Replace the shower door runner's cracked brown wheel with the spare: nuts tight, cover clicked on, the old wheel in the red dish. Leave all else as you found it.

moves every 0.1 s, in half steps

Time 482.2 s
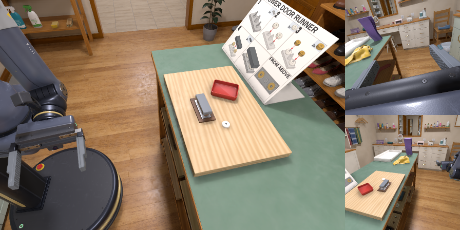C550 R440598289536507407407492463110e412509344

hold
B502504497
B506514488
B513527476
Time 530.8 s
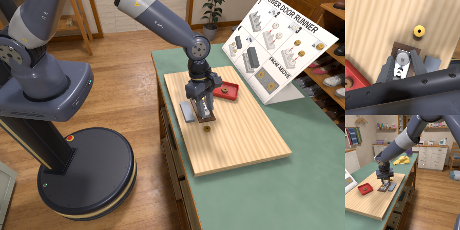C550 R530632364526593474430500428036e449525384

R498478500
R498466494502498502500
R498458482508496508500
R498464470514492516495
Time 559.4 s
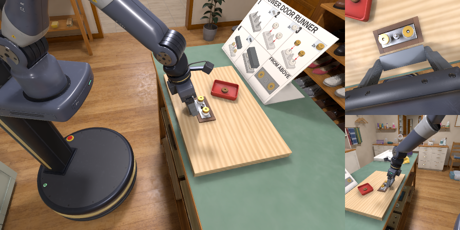C550 R517624368533594508524499403089e435513377

R562488521
R556504517
R538510511
R516508506
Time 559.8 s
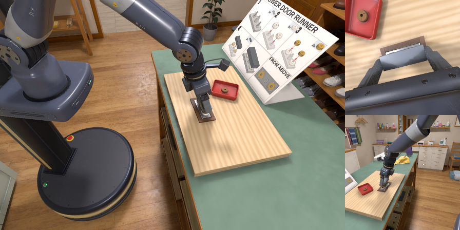C550 R528625372533594508524500403089e442518378

hold
hold
hold
hold
R498502498
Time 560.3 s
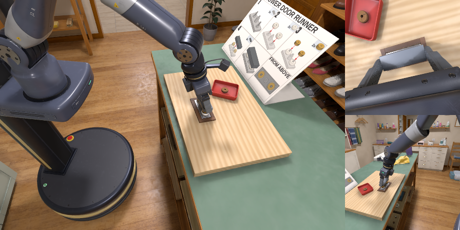C550 R528626372533594508524500403089e442519378

R498506498
R498508498
R498508500
R498508500
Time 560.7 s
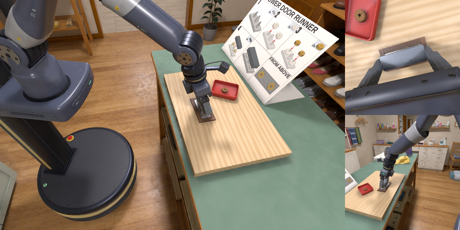C550 R528628372533594508524500403089e443520378

R498508500
R498508500
R498508500
R498508500
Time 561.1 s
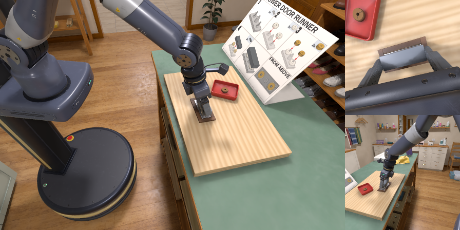C550 R528629372533594508524499403089e444520378

R498514500
R496518500
R498520500
hold
R500500500
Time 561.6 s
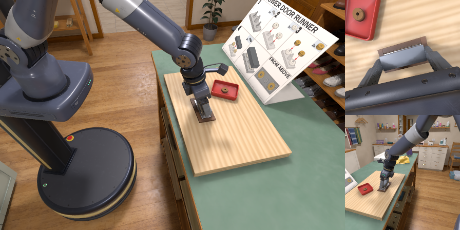C550 R528629372534594508524500403089e444521378

hold
hold
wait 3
R496496500
R496494500
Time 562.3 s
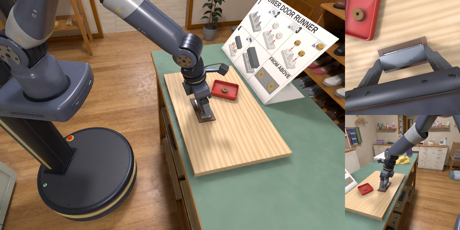C550 R528629372533594508524500403089e444520378

R498494500502500500500
hold
R498494500
hold
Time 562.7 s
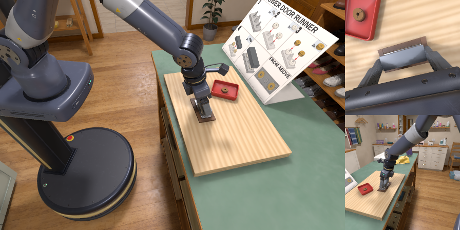C550 R528629372533594508524500403089e444520378

hold
hold
R498498500
R498500500500500500521
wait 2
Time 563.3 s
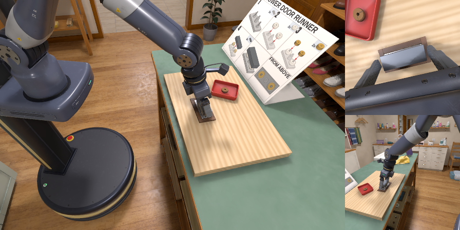C550 R528629372533594508524500403105e444520378

hold
R498496498
R498476498
R494452496
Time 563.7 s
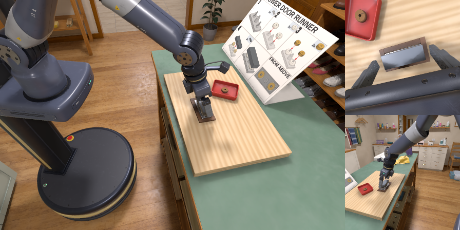C550 R528626371533594508524500403110e443520378

R484430488
R472418476
R457420463
R449426453
